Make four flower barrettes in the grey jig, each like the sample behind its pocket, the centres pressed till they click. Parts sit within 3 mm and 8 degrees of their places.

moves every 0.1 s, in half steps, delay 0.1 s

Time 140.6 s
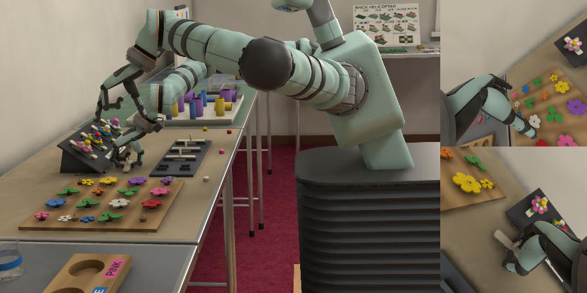C516 R433612603500600500400500500005t515526590i515550591m506536561e497550664 L442564545500600500598500518061t513511603i513411604m505464563e517533496

R502492501t501510496i502490495m500500497
R504484501
R510476501500492500500m500500497
R517470499500480500500t501510496
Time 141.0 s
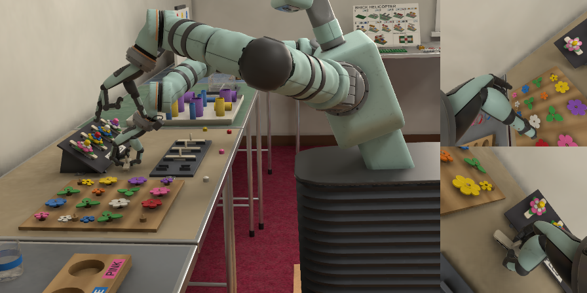C516 R433610602500600500400500499004t515527589i516550591m506536558e497549664 L442564545500600500598500518061t513511603i513411604m505464563e517533496

R525474492500468500500
R532482488500458500500m500500498
R539490486500450500500
R546498486498444499500e500506535
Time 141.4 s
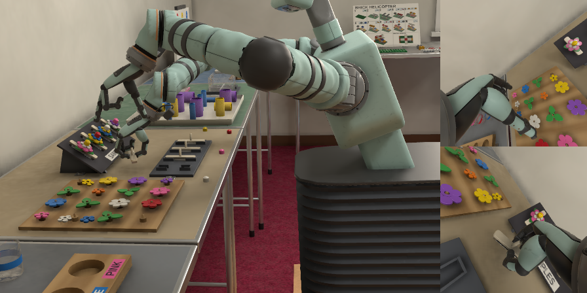C516 R438604601500600500403500476004t514527590i516550591m506536555e497547670 L442564545500600500598500518061t513511603i513411604m505464563e517533496

R546500486498442499500m500501498
R546500486500440500500
R546502484501440498500
R544504483499442498500
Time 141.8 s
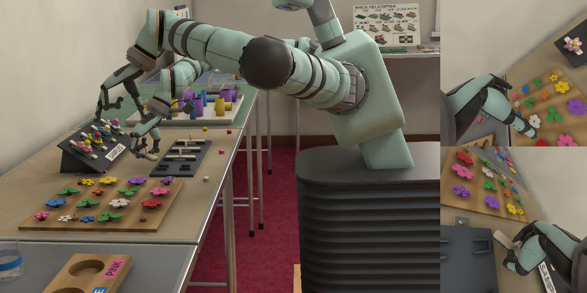C516 R447603597499600500422500437004t514527590i516550591m506537553e497549678 L442564545500600500598500518061t513511603i513411604m505464563e517533496

R544504485498442499500
R544504485500442500500
R541506487501446498500
R539508488499452498500
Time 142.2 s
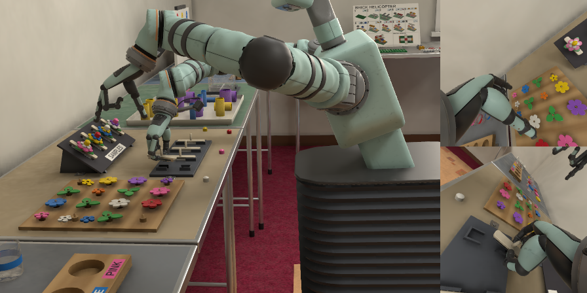C516 R456604593499600500457500410004t514527590i516550591m506537553e497555680 L442564545500600500598500518061t513511603i513411604m505464563e517533496

R530508490498464499500
R518508495500476500500
R511506499500488500500
hold
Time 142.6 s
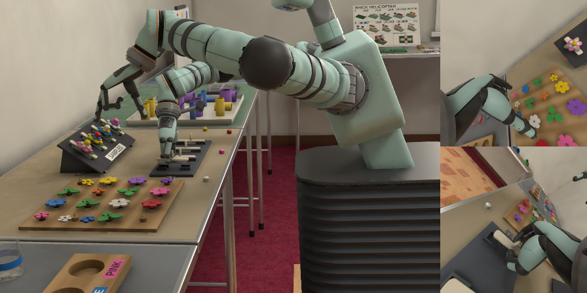C516 R462605591500600500485500401004t514527590i516550591m506537553e497560679 L442564545500600500598500518061t513511603i513411604m505464563e517533496

hold
hold
R503506503503506497500
R503512503505512495500
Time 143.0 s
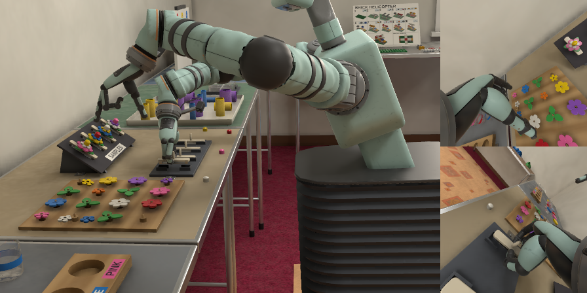C516 R463606591500600500485500401004t514527590i516550591m506537553e497561679 L442564545500600500598500518061t513511603i513411604m505464563e517533496

R501514502511510497500
R501514502518504497500
R501512502513502497500
R504508501
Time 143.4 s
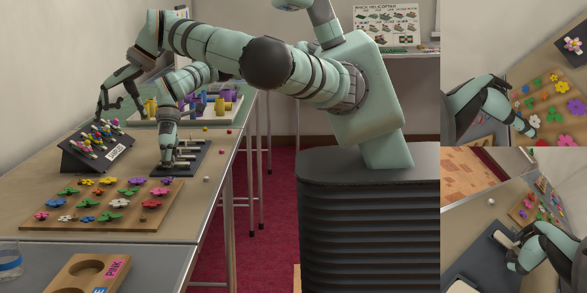C516 R463609591504599510480510403004t514527590i516550591m506537553e497558676 L442564545500600500598500518061t513511603i513411604m505464563e517533496

R504504501498500501500
R502502499493500502500
R502502499484500504500t503510496
R502502501478500504500
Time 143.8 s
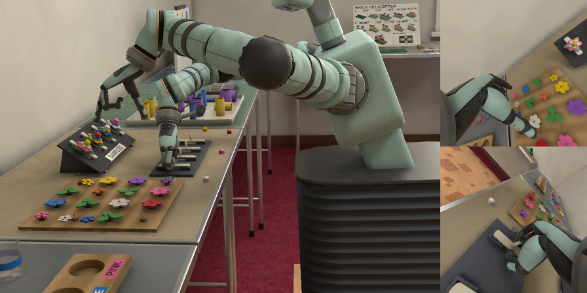C516 R463609591503600507480507402004t514527590i516549591m506537553e497559676 L442564545500600500598500518061t513511603i513411604m505464563e517533496

R501502502483500501500
R503502503489500501500
hold
hold
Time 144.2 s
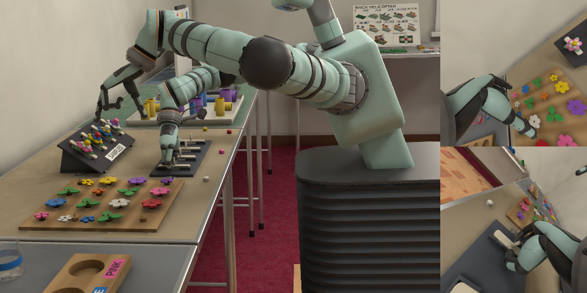C516 R463610591501600495480496402004t515526590i516549591m506537553e498564681 L442564545500600500598500518061t513511603i513411604m505464563e517533496

hold
R503500503t501506498i501495498 L504520501t500495501i500509499
Rt500499500i500499500 L504544501t500491500i500515492
Ri500501500 L504574501t500489495i500515488
R502500501t500498500i500501499 L505598504t500487489i500511489
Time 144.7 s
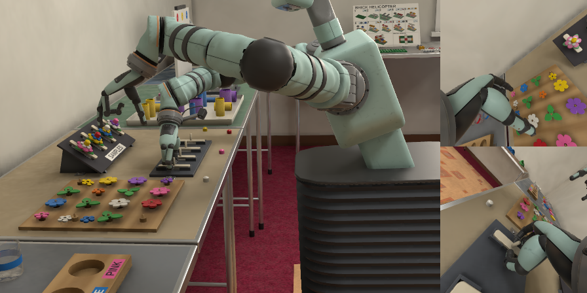C516 R463610591501600495480496402005t515526590i516550592m506537553e498564681 L442568545500600500598500518050t513506604i513422603m505464563e518534495

Rt500498500i500502499 L505612504t500489487i501510494
Rt500497500i500502499 L506612502t500489491i501510498
Rt499496500i499505500m500499504 L506594502t501489496i501505500e489518503
Rt500498500m500499506 L504568501t500494500i500501500e486516504
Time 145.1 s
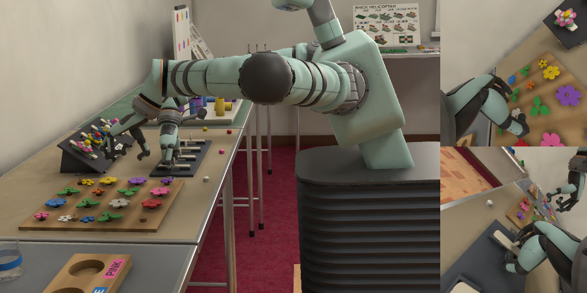C516 R463610591501600495480496402009t515523590i516552591m506537553e498564681 L443592545500600500598500518028t513490592i514437591m505464563e517540494

R503496503m500499507e499492498 L504536501t500495499i501507498m500500498e491512504
R504488501t500501500m500500505e499486498 L504512501t500502500i500502500m500500499
R504478501m500500504e499484498 Lt500499499
R503468505t499497500i499504500 Li500501500
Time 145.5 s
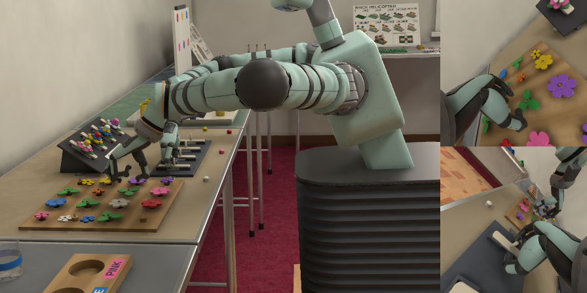C516 R463608591501600495480496402013t515521590i515557591m506536560e498562681 L443601545500600500598500518018t513483591i514442591m505464562e516542494

R503456518500506500500 Lt501490497i502509496m500500499
R506448537500512500500 Lt501498500i500499500m500500501
R509444563500522500500
R510446584501530498500
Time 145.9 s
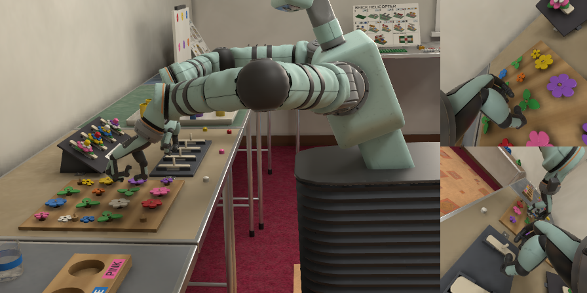C516 R463599595501600495475496403017t514518590i514560591m506536562e498556686 L443601545500600500598500518011t514478589i515446590m505464562e516542494

R512452599502536499500
R514458608502540499500
R514460612502542499500
R514462612503542497500e559450579
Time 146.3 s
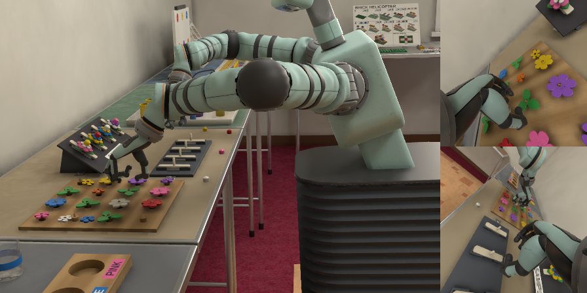C516 R465587615500600496450496413017t514518590i514560591m506536562e506545706 L443601545500600500598500518016t514481590i514440591m505464563e516542494

R514466612503540497500e563458572
R514470612502540499500e569464567
R512474613502542499500
R512478613502542499500
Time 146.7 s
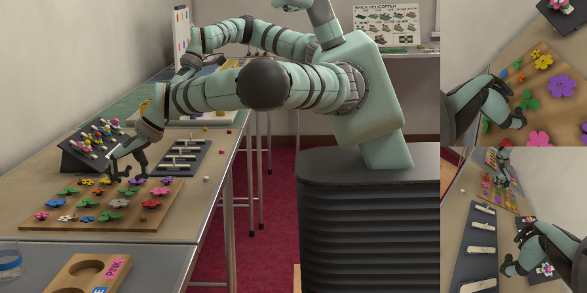C516 R468579640499600497426497433018t514518590i514560591m506536562e520535723 L443601545500600500598500518016t514481590i514440591m505464563e516542494

R514482614503542497500
R514486612503542497500
R513488611502542499500
R513492611502542499500
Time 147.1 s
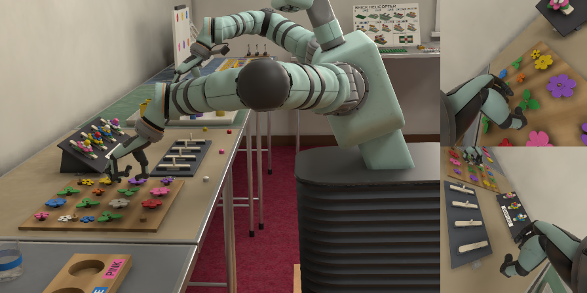C516 R471575665499600498408499460018t514518590i514560591m506536562e538532735 L443601545500600500598500518016t514481590i514440591m505464563e516542494

R513498603502538499500
R510500590504534499500
R508500569504526499500
R506502545502518499500
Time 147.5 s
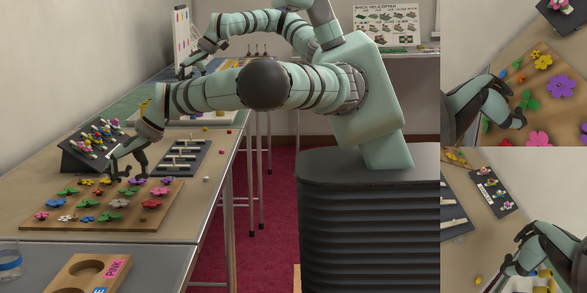C516 R473574688499600499401499488018t514518590i514560591m506536562e552532741 L443601545500600500598500518016t514481590i514440591m505464563e516542494

R504502524
hold
hold
hold
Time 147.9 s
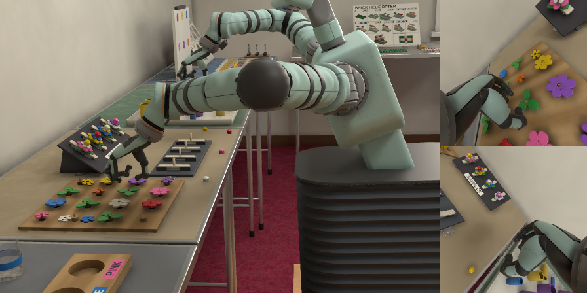C516 R474574694500600500400500496018t514518590i514560591m506536562e556533742 L443601545500600500598500518016t514481590i514440591m505464563e516542494

hold
hold
L501500498
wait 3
L502518501
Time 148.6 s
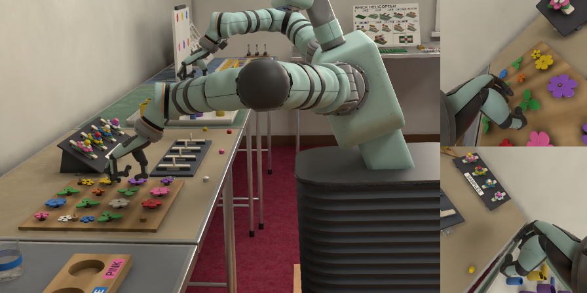C516 R474574694500600500400500496018t514518590i514560591m506536562e556533742 L443601545500600500598500518016t514481590i514440591m505464563e516542494

L500536500
L501538498500498500500
L501532498t500498500i500503500
L500518500500500500500t500496500i500505500
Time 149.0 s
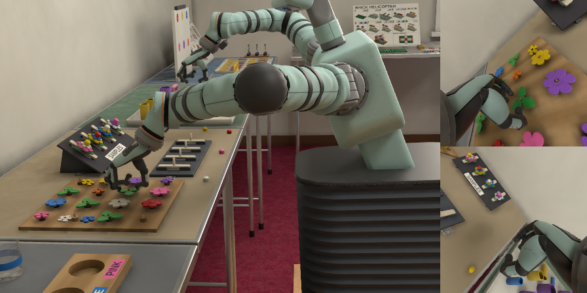C516 R473574694500600500400500496018t514518590i514560591m506536562e555533742 L443607545500600500598500518016t514481590i514440591m505464563e514544494

L500508500t500496500
Lt500497500i500505500
Lt500498500i500505500
Lt500498500i500505500
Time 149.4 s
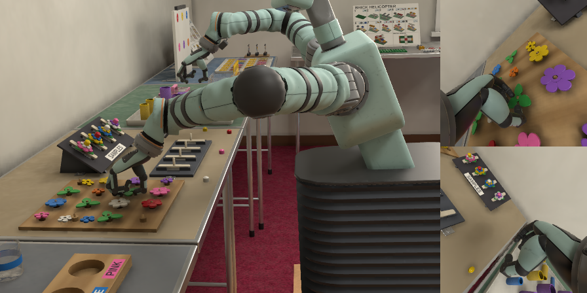C516 R474574694500600500400500496018t514518590i514560591m506536562e556533742 L442609545501600500598499518010t514477591i514445592m505464563e514545495

Lt500501500i500501500
Lt500499499i500502499m500500499
Lt500496498i501504497m500500497
Lt500495498i501505497
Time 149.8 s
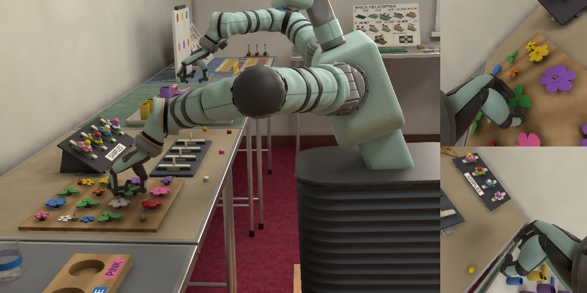C516 R474574694500600500400500496018t514518590i514560591m506536562e556533742 L442609545501600500598499518009t514477591i515447592m505464562e514545495

L502498501m500500497
L502492501t501494498i501506498m500500497
L502484499
L502480499t501496499i501505499m500500497
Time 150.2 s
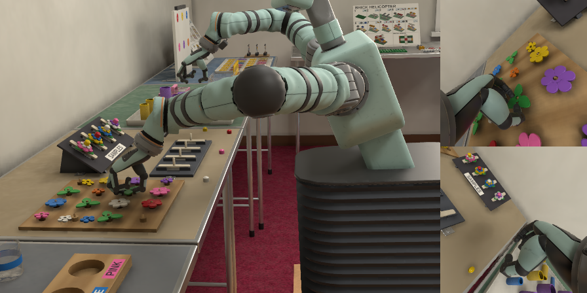C516 R474574694500600500400500496018t514518590i514560591m506536562e556533742 L442608545501600500598499518007t514475590i515449591m505464558e514545495

L503476503t500498500i500502500
L506474514500504500500t500499500i500501500
L510472530500508500500m500499499
L517478552500512500500
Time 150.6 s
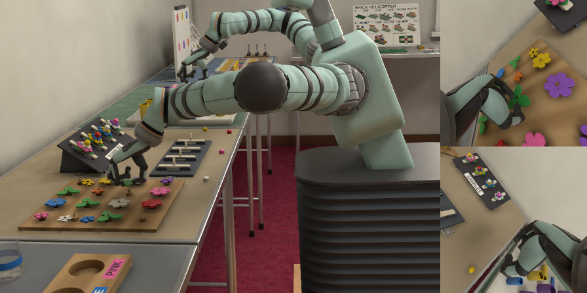C516 R474574694500600500400500496018t514518590i514560591m506536562e556533742 L443603546501600500599499517006t514475590i515449592m505464556e515543495

L521486572500516500500m500499500
L525494588500520500500e460498530
L527498597500524500500i500503499
L529500597500524500500
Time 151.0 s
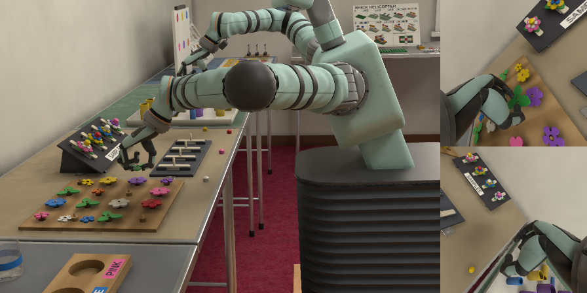C516 R474574694500600500400500496018t514518590i514560591m506536562e556532742 L447599561500600500600500505007t514475590i515449592m505463555e509543499

L529502597502522501500t501497499
L529502597502524501500i501504498m500500499
L529502597500524500500t501496498
L529502597501524498500i501505498m500500498
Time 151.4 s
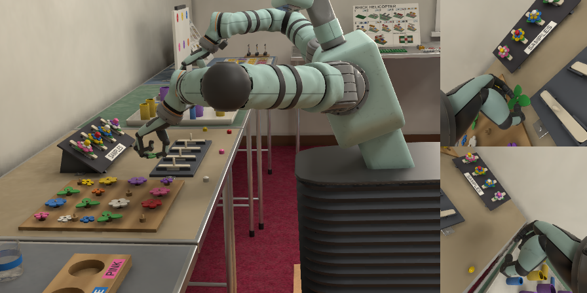C516 R473574694500600500400500496018t514518590i514560591m506536562e556532742 L453599583500600500599500487007t515475590i515449592m505463555e498545509

L529500597502524499500t501495498i501505498
L529500597502524501500t500495498e461502572
L529500597502522501500t501494498i501506498
L529502595502522501500
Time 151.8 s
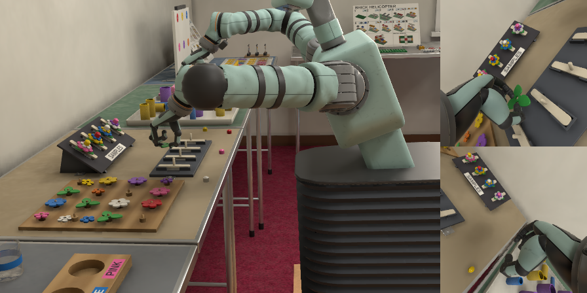C516 R473574694500600500400500496018t514518590i514560591m506536562e556532742 L459599605501600499595499469006t515475590i516450591m505463553e489546524

L529502595502524501500
L529502597500524500500
L528500595500524500500
L526500586502522501500
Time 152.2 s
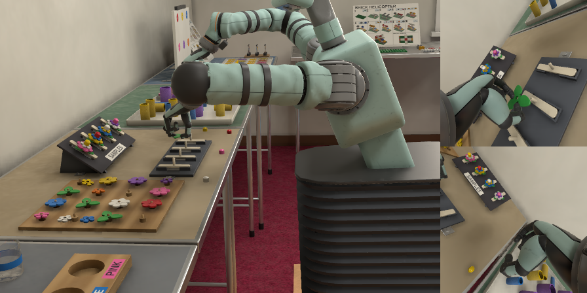C516 R474574694500600500400500496018t514518590i514560591m506536562e556532742 L465599628501600499588499453005t515474590i516450592m505463553e482548542

L524502577504518501500
L517500557502514501500
L511500536502510501500
L506500516t500495498
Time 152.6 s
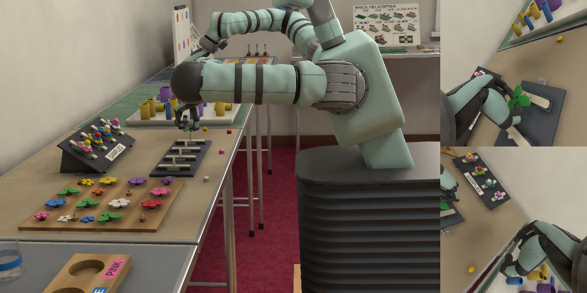C516 R474574694500600500400500496018t514518590i514560591m506536562e556532742 L470599645501600499580499441005t515474590i516450592m505463553e481550557

Lt500497499i500503498
L502500499i500503499m500500501
Lm500500502
L501504498502500501500
